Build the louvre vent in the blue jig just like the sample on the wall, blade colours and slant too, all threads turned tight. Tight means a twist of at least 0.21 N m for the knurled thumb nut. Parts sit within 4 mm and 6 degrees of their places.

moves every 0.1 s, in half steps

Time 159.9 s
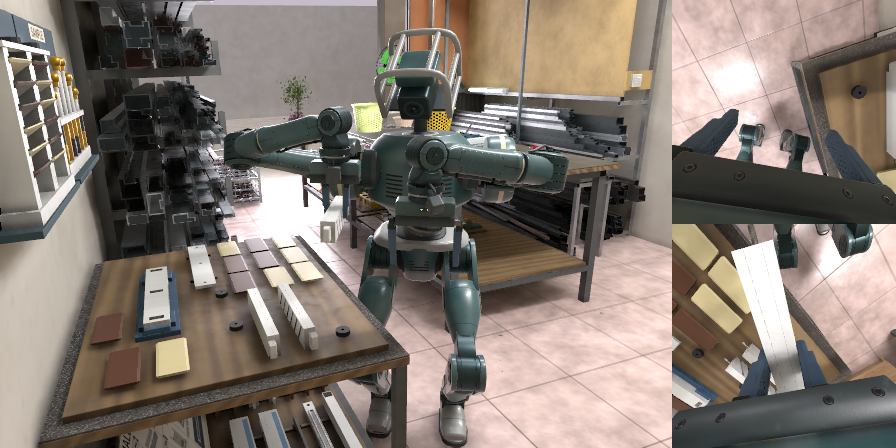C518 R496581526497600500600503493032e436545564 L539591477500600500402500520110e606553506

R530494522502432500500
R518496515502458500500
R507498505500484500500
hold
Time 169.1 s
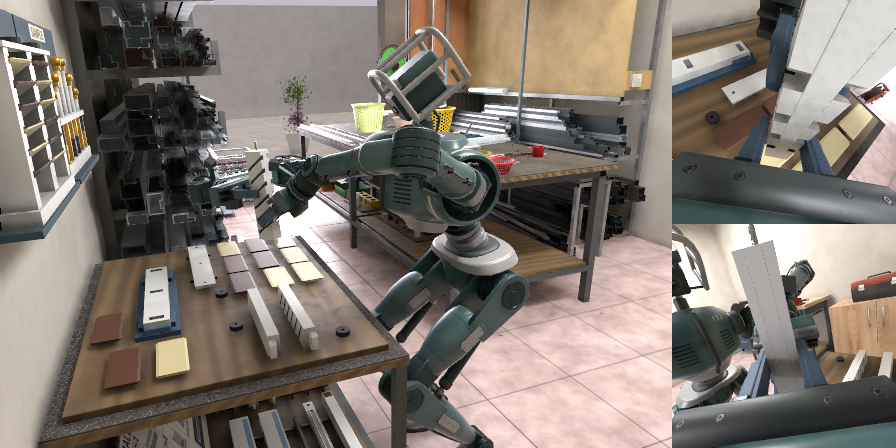C518 R451570548586492450451504413032e456573629 L451588549435565539549497587033e533535471

Le503492504
hold
R500500500500500500522
hold
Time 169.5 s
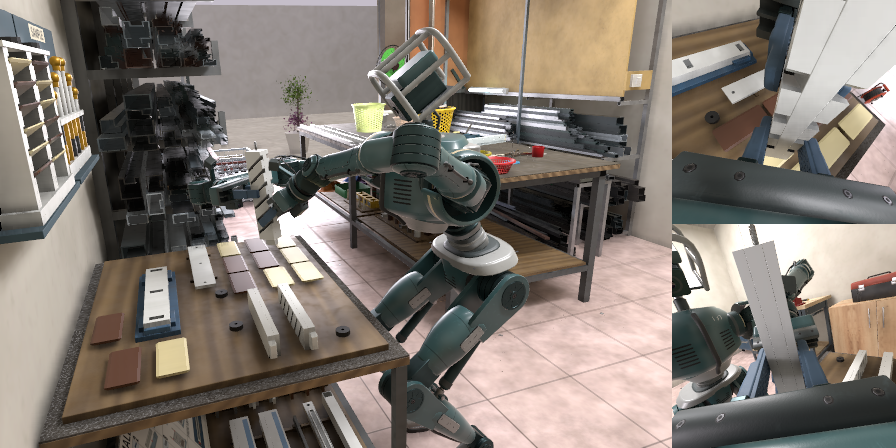C518 R451570548586492450451504413038e456573629 L451588549435565539548497587032e533534472

hold
R500500500
hold
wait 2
R498500500
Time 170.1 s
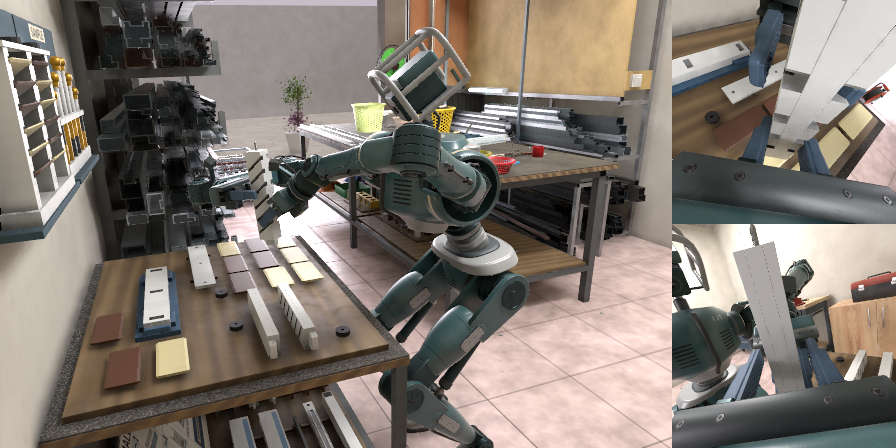C518 R451570548586492450451504413054e456573629 L451588549435565539548497587032e533534472

R494500503
R482502513
R467502523 L500496498
R469498537 L502488488500496502500
